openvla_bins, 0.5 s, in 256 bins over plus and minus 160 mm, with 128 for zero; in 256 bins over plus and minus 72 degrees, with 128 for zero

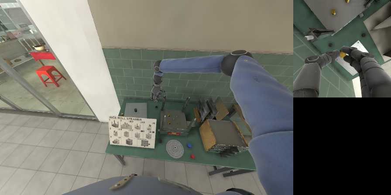R 94 15 984, 0 69 72, -72 50 -48, 5, tips 0 -17 176, 15 7 177, -15 15 178. Base. Camera 980, 0 -70 -72

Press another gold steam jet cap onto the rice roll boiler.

161 143 78 128 129 127 1 128 128 128 128 129 129 128 128 128 128 128 128
